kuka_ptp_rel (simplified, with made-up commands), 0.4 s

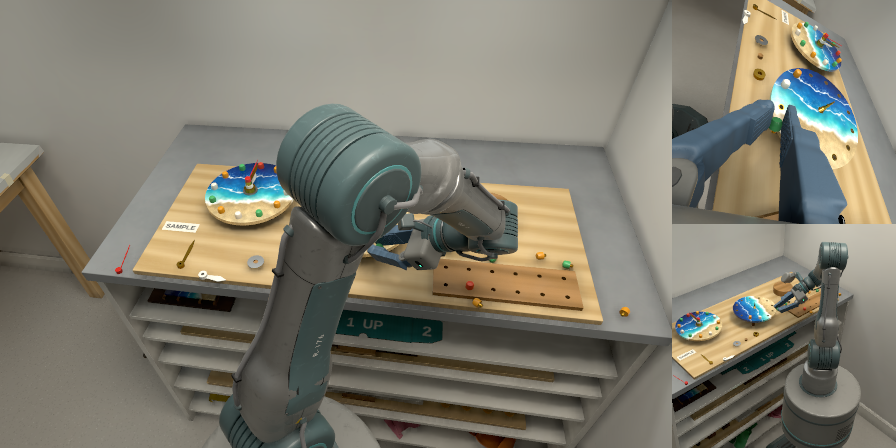R joints 41 15 124 53 76 24, 423 -85 109, 29 76 -57, 96 -20 22, 14. Torso joints 49. Base. Camera -201 -171 789, 68 19 -71, 21 -98 -5

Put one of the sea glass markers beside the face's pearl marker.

PTP_REL {A1 -0.53, A2 14.85, A3 1.42, A4 14.29, A5 16.69, A6 -2.23}
GRIP(10.8)
